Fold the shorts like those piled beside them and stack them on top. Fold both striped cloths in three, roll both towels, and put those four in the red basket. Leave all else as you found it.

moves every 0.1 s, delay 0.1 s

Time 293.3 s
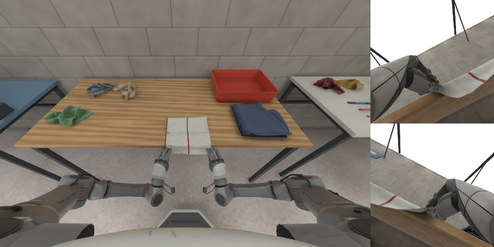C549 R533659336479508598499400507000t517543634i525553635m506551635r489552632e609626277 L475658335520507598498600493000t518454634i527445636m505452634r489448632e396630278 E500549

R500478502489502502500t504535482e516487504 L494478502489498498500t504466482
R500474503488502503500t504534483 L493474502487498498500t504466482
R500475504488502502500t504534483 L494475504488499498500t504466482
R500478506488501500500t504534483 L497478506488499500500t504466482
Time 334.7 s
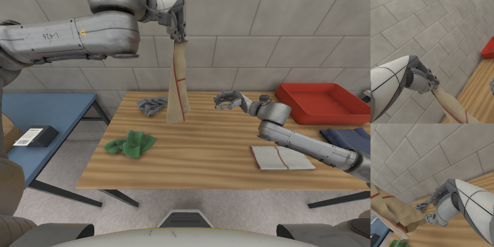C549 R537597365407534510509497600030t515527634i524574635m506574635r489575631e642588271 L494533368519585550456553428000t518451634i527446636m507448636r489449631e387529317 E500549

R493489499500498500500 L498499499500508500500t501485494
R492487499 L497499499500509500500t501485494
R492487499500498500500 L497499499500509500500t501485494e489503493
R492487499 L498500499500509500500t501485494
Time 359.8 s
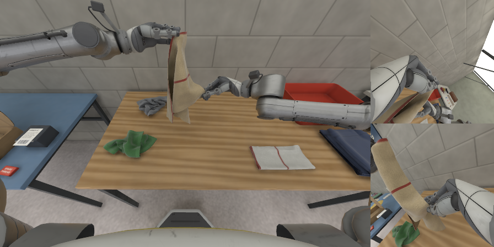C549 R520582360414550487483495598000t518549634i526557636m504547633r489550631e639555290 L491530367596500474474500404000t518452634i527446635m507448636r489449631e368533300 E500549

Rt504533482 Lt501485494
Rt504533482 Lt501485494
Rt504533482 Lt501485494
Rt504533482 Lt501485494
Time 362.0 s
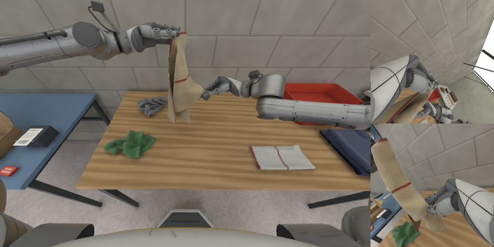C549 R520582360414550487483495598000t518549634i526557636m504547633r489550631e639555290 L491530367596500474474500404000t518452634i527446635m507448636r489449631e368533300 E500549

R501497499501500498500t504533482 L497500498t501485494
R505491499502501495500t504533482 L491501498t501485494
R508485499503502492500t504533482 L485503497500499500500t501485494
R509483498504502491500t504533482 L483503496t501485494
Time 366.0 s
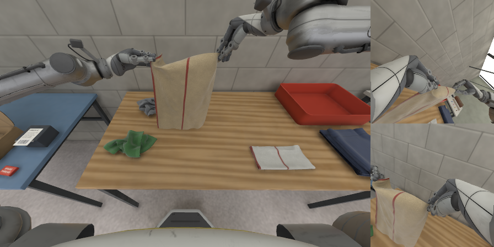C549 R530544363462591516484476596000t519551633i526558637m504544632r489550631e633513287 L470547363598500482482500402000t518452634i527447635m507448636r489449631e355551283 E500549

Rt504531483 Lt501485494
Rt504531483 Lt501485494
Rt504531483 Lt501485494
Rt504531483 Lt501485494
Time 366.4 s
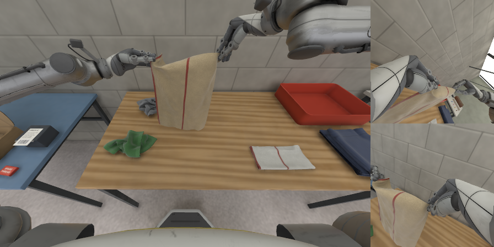C549 R530544363462591516484476596000t519551633i526558637m504544632r489550631e633513287 L470547363598500482482500402000t518452634i527447635m507448636r489449631e355551283 E500549

Rt504531483 Lt501485494
Rt504531483 Lt501485494
Rt504531483 Lt501485494
Rt504531483 Lt501485494
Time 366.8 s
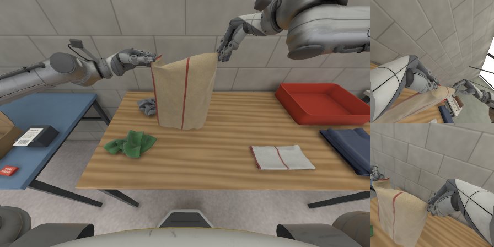C549 R530544363462591516484476596000t519551633i526558637m504544632r489550631e633513287 L470547363598500482482500402000t518452634i527447635m507448636r489449631e355551283 E500549

Rt504531483 Lt501485494
Rt504531483 Lt501485494
Rt504531483 Lt501485494
Rt504531483 Lt501485494
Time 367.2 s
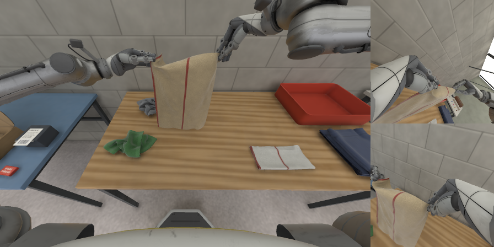C549 R530544363462591516484476596000t519551633i526558637m504544632r489550631e633513287 L470547363598500482482500402000t518452634i527447635m507448636r489449631e355551283 E500549

Rt504531483 Lt501485494
Rt504531483 Lt501485494
Rt504531483 Lt501485494
Rt504531483 Lt501485494
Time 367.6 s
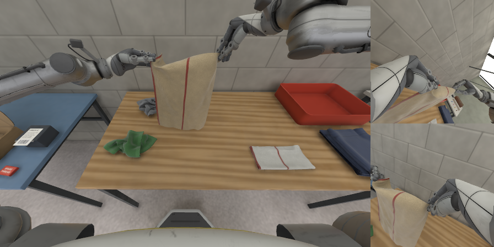C549 R530544363462591516484476596000t519551633i526558637m504544632r489550631e633513287 L470547363598500482482500402000t518452634i527447635m507448636r489449631e355551283 E500549

Rt504531483 Lt501485494
Rt504531483 Lt501485494
Rt504531483 Lt501485494
Rt504531483 Lt501485494
Rt504531483 Lt501485494
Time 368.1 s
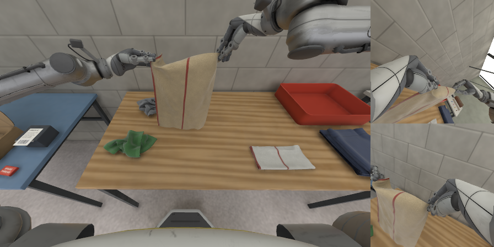C549 R530544363462591516484476596000t519551633i526558637m504544632r489550631e633513287 L470547363598500482482500402000t518452634i527447635m507448636r489449631e355551283 E500549

Rt504531483 Lt501485494
Rt504531483 Lt501485494
Rt504531483 Lt501485494 B494497500
Rt504531483 Lt501485494 B484491500
Rt504531483 Lt501485494 B473483499
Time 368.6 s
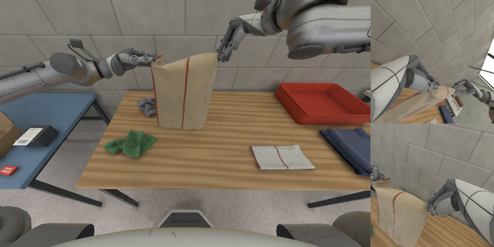C549 R530545362462591516484476596000t519551633i526558637m504544632r489550631e633513287 L470548363598500482482500402000t518452634i527447635m507448636r489449631e355551283 E500549

Rt504531483 L504496493t501485494 B463477499
Rt504531483 Lt501485494 B454472499
Rt504531483 Lt501485494 B447468499
Rt504531483 Lt501485494 B444466498
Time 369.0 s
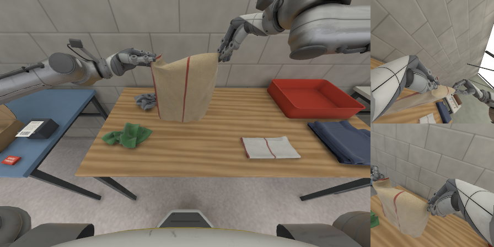C549 R530544362462591517484476596000t519551633i526558637m504544632r489550631e631513289 L470547362598500482482500402000t518452634i527447635m507448636r489449631e353551285 E500549

Rt504531483 Lt501485494 B443466498
Rt504531483 Lt501485494 B444467499
Rt504531483 Lt501485494 B448469499
Rt504531483 Lt501485494 B454472499
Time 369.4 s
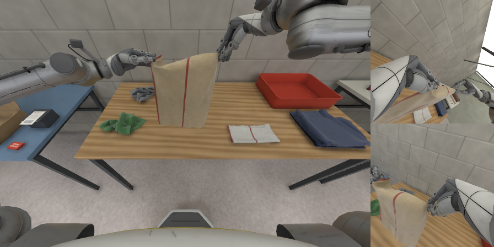C549 R530544363461591517484476596000t519551633i526558637m504544632r489550631e631513290 L470547363598500482482500402000t518452634i527447635m507448636r489449631e353552287 E500549

Rt504531483 Lt501485494 B462477499
Rt504531483 Lt501485494 B472483499
Rt504531483 Lt501485494 B483490499
Rt504531483 Lt501485494
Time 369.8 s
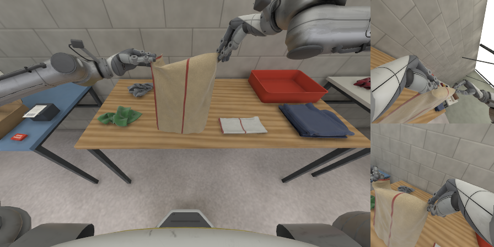C549 R530544363461591517484476596000t519551633i526558637m504544632r489550631e631513290 L470547364598500482482500402000t518452634i527447635m507448636r489449631e354552286 E500549

Rt504531483 Lt501485494
Rt504531483 Lt501485494
Rt504531483 Lt501485494
Rt504531483 Lt501485494
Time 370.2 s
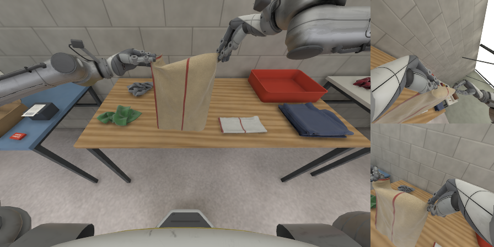C549 R530545363462591516484476596000t519551633i526558637m504544632r489550631e633513287 L470548364598500482482500402000t518452634i527447635m507448636r489449631e356552283 E500549

Rt504531483 Lt501485494
Rt504531483 Lt501485494
Rt504531483 Lt501485494
Rt504531483 Lt501485494
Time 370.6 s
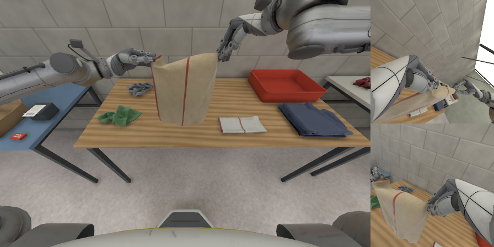C549 R530544363461591517484476596000t519551633i526558637m504544632r489550631e632513288 L470547363598500482482500402000t518452634i527447635m507448636r489449631e355551284 E500549

Rt504531483 Lt501485494
Rt504531483 Lt501485494
Rt504531483 Lt501485494
Rt504531483 Lt501485494
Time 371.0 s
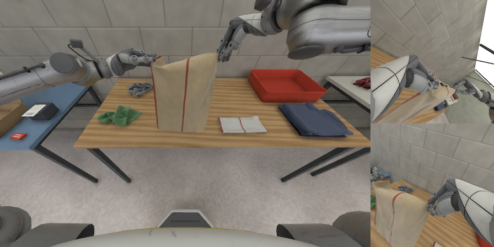C549 R530544363462591516484476596000t519551633i526558637m504544632r489550631e633513287 L470547363598500482482500402000t518452634i527447635m507448636r489449631e355552283 E500549

Rt504531483 Lt501485494
Rt504531483 Lt501485494
Rt504531483 Lt501485494
Rt504531483 Lt501485494
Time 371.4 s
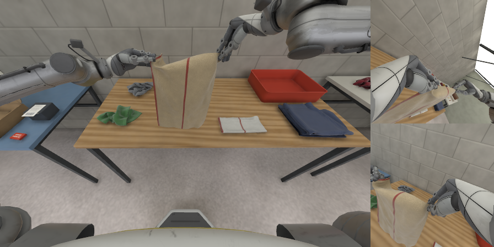C549 R530544363462591516484476596000t519551633i526558637m504544632r489550631e633513287 L470547363598500482482500402000t518452634i527447635m507448636r489449631e355552283 E500549

Rt504531483 Lt501485494
Rt504531483 Lt501485494
Rt504531483 Lt501485494
Rt504531483 Lt501485494
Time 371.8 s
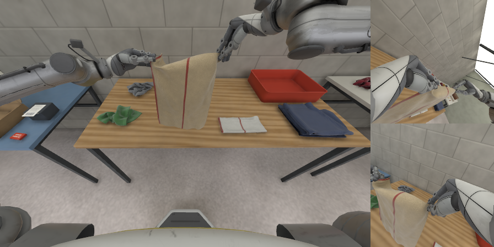C549 R530544363462591516484476596000t519551633i526558637m504544632r489550631e633513287 L470547363598500482482500402000t518452634i527447635m507448636r489449631e355552283 E500549

Rt504531483 Lt501485494
Rt504531483 Lt501485494
Rt504531483 Lt501485494
Rt504531483 Lt501485494
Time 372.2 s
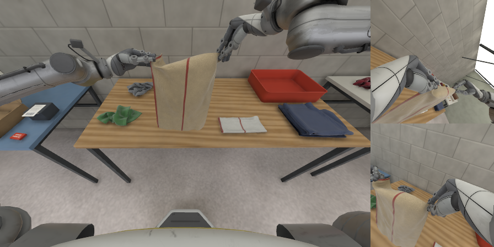C549 R530544363462591516484476596000t519551633i526558637m504544632r489550631e633513287 L470547363598500482482500402000t518452634i527447635m507448636r489449631e355552283 E500549

Rt504531483 Lt501485494
Rt504531483 Lt501485494
Rt504531483 Lt501485494
Rt504531483 Lt501485494
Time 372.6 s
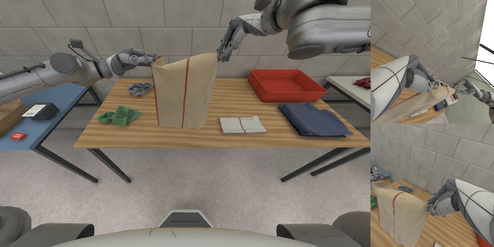C549 R530544363462591516484476596000t519551633i526558637m504544632r489550631e633513287 L470547363598500482482500402000t518452634i527447635m507448636r489449631e355552283 E500549

Rt504531483 Lt501485494
Rt504531483 Lt501485494
Rt504531483 Lt501485494
Rt504531483 Lt501485494
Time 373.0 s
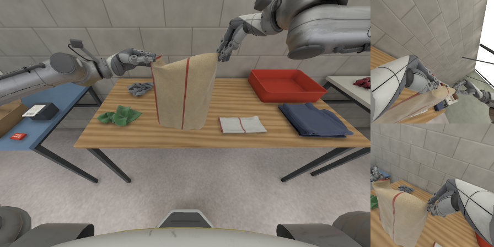C549 R530544363462591516484476596000t519551633i526558637m504544632r489550631e633513287 L470547363598500482482500402000t518452634i527447635m507448636r489449631e355552283 E500549

Rt504531483 Lt501485494
Rt504531483 Lt501485494
Rt504531483 Lt501485494
Rt504531483 Lt501485494
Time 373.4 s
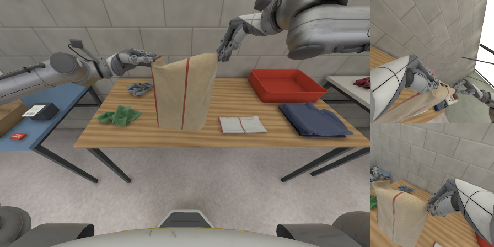C549 R530544363462591516484476596000t519551633i526558637m504544632r489550631e633513287 L470547363598500482482500402000t518452634i527447635m507448636r489449631e355552283 E500549

Rt504531483 Lt501485494
Rt504531483 Lt501485494
Rt504531483 Lt501485494
Rt504531483 Lt501485494
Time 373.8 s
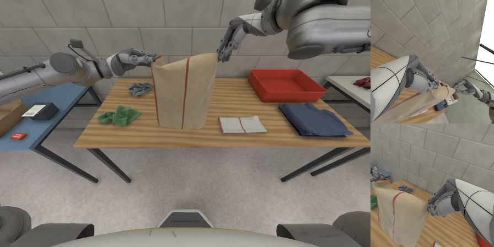C549 R530544363462591516484476596000t519551633i526558637m504544632r489550631e633513287 L470547363598500482482500402000t518452634i527447635m507448636r489449631e355552283 E500549

Rt504531483 Lt501485494
Rt504531483 Lt501485494
Rt504531483 Lt501485494
Rt504531483 Lt501485494
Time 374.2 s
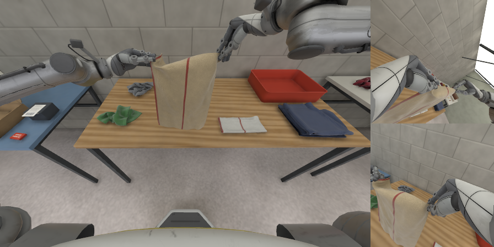C549 R530544363462591516484476596000t519551633i526558637m504544632r489550631e633513287 L470547363598500482482500402000t518452634i527447635m507448636r489449631e355552283 E500549

Rt504531483 Lt501485494
Rt504531483 Lt501485494
Rt504531483 Lt501485494
Rt504531483 Lt501485494
R501503493497498501500t504531483 L500505492t501485494
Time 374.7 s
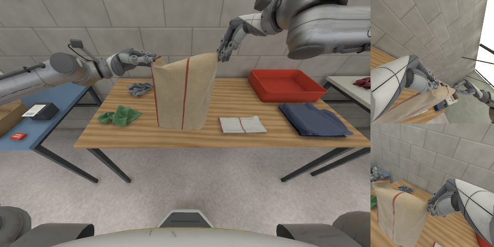C549 R530544363462591516484476596000t519551633i526558637m504544632r489550631e633513287 L470547363598500482482500402000t518452634i527447635m507448636r489449631e355552283 E500549

R502508483493495502500t504531483 L499514481501500502500t501485494
R502511476490493503500t504531483 L499520473t501485494
R503512474489492503500t504531483 L499521470501499502500t501485494
R502511474489492502500t504531483 L500518471500500502500t501485494
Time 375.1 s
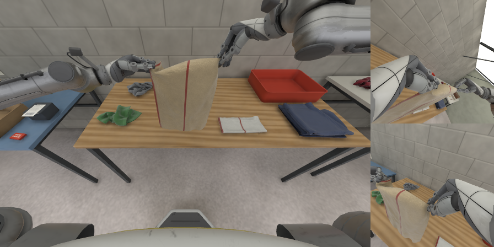C549 R530547357459591507479483596000t519551633i526559637m504544632r489550631e635513284 L469552357598502482482501402000t518452634i527447635m507448636r489449631e353551279 E500549

R501509474490492502500t504531483 L500511473500502501500t501484494
R501506474491492502500t504531483 L501507473500503500500t501484494
R501505474492492501500t504531483 L500506472500503500500t502483493i495512495
R500505473492492501500t504531483 L501505472500503500500t501485494i495511496
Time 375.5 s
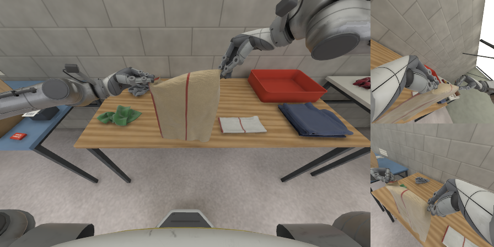C549 R530552346456589489468496595000t519551633i526559637m504544632r489551631e637513280 L469558346598503481481500402000t518452634i527447635m507448636r489449631e350551272 E500549

R500506473492492501500t504530483 L501505472500503500500t501485494
R500512480494494501500t504530483e501500497 L501511479t501485493i496512495
R501521491497497500500t504530483 L501520489501501501500t501485494
R501527498t504530483 L501527497501501502500t501485494
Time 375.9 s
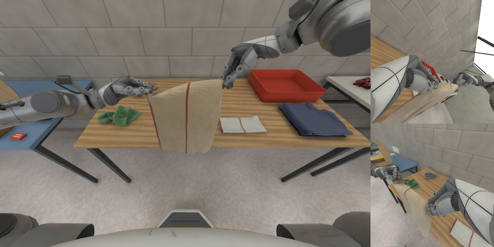C549 R530555336456587476459505591000t519552633i526559637m504544632r489551631e639514277 L469562336598503478478500402000t518452634i526445636m507448636r489449631e348553266 E500549

R500530500t504530483 L500530500t501484494
R500530499t504530483 L500530500500500502500t501484494
R500529498t504530483 L500529499501500502500t501485494
R500525498t504530483 L501525498501500502500t502483493i496514494
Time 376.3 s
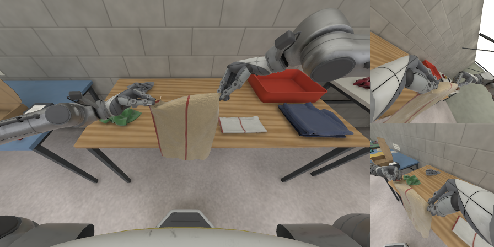C549 R530567335457586474458506591000t519552633i527559637m504544632r489551631e640517278 L469574335597506478477500403000t518452634i526445636m506448636r489449631e348563265 E500549

R500520499t504530483e504524509 L500520498t501485494i496513495
R499517499500499500500t504530483e506542513 L500516499500500502500t502483493i495513494
R500517498t504530483e506561515 L500515499t501485494i495512495
R501520499500500500500t504530483m501497498e504576515 L501518500501500502500t501485494
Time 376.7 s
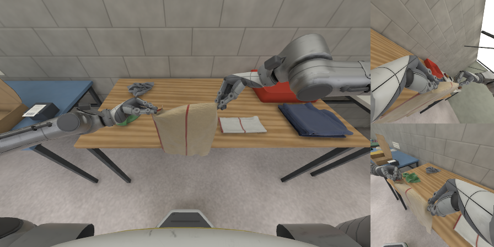C549 R530576335457587474458506590000t519552633i527559637m504544632r489551631e641528282 L469583335597508478477501403000t518452634i526445636m507448636r489449631e349569265 E500549

R502524499t504530483e499586514 L501524499501500502500t501485494e501510501
R501527500501500499500t504530483e493584511 L500527499501500503500t501485494e504517500
R501528500501500498500t504530483e490571507 L500527500501500503500t502483493i496514494e504520498
R499528499t504530483e490553503 L500527500501500503500t501485494i496513495e505520499
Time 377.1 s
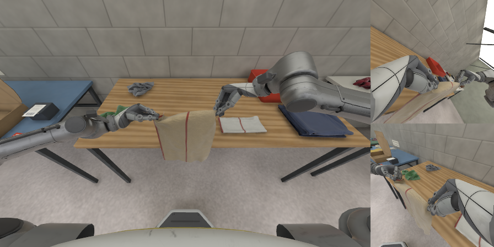C549 R530586335458587475458506590000t519552633i527559637m505544632r489551631e641560286 L469592335597511478477501403000t518452634i526445636m507448636r489449631e350574264 E500549

R499528499501500498500t503530483e491541500 L500527500501500503500t501485494e505517500
R499528499501500498500t503530483e493531498 L500527500501500503500t501485494e505517499
R500527500501500498500t503530483e495524496 L500527499501500503500t501485494e505517499
R500519499t503530483 L500519499t501485494e504511500
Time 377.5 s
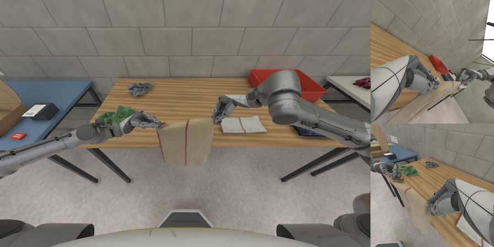C549 R530598336460588475458506591000t519552633i527559637m505544632r489551631e638578286 L469604336596515478477501403000t518452634i527446636m506448636r489449631e352582264 E500549

Rt503530483 Lt501485494e502504501
Rt503530483 L499500499500500501500t501485494
Rt503530483 Lt501485494
Rt503530483 L500499499t501485494
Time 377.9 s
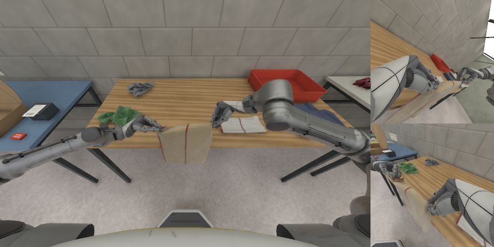C549 R530603336461589476458506591000t519552633i527559637m505544632r489551631e637582285 L469610336596517478477501403000t518452634i527446636m506448636r489449631e353585263 E500549

Rt503530483 Lt501485494
Rt503530483 Lt501485494
R501499500t503530483 L500498500t501485494
Rt503530483 L500498501t501485494
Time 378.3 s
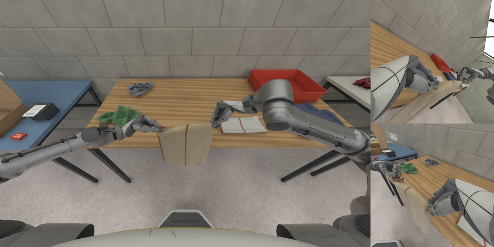C549 R530603336461589476458506591000t519552633i527559637m505544632r489551631e637582285 L469610336596517478477501403000t518452634i527446636m506448636r489449631e352585263 E500549

Rt503530483 Lt501485494
Rt503530483 Lt501485494
Rt503530483 Lt501485494
Rt503530483 Lt501485494
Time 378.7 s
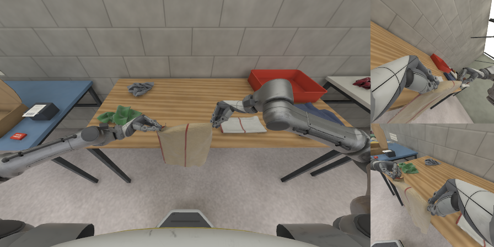C549 R530603336461589476458506591000t519552633i527559637m505544632r489551631e637582285 L469609336596518478477501403000t518452634i527446636m506448636r489449631e352585264 E500549

Rt503530483 Lt501485494
Rt503530483 Lt501485494
Rt503530483 Lt501485494
Rt503530483 Lt501485494
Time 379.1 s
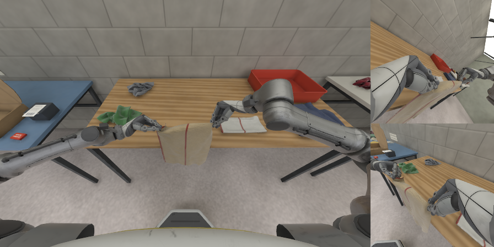C549 R530603336461589476458506591000t519552633i527559637m505544632r489551631e637582285 L469609336596517478477501403000t518452634i527446636m506448636r489449631e352585264 E500549

Rt503530483 Lt501485494
Rt503530483 Lt501485494
Rt503530483 Lt501485494
Rt503530483 Lt501485494
